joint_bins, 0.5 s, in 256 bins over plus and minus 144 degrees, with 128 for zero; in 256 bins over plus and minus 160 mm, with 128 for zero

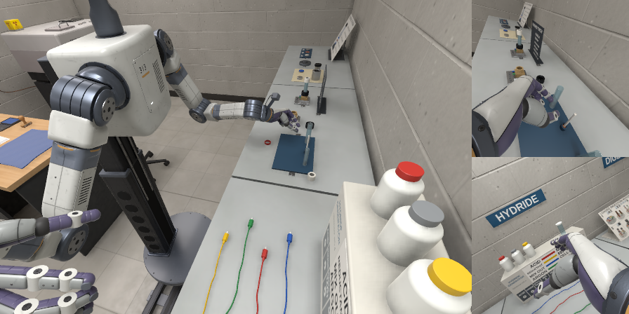R joints -20 28 96 129 91 -81 47, 262 -539 1273, 82 45 -35, 54 -82 21, 96, tips 15 -12 123, 21 106 124, 4 106 125, -13 107 122, -28 104 102. L joints 15 15 -30 105 -29 -77 120, 617 186 967, 73 -24 -64, -32 -95 -2, 10, tips 15 -29 125, 15 -65 125, 7 -44 74, -10 -41 66, -21 -39 60. Torso joints 799. Base. Camera 464 -655 1513, -11 75 -65, 99 9 -6

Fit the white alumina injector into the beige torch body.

128 128 128 128 128 128 128 255 128 128 128 128 128 128 128 128 128 128 128 128 128 128 128 130 126 125 123 126 130 132 27 128 128 128 128 128 128 128 128 128 128 128 128 128 128 128 128 128 128 128
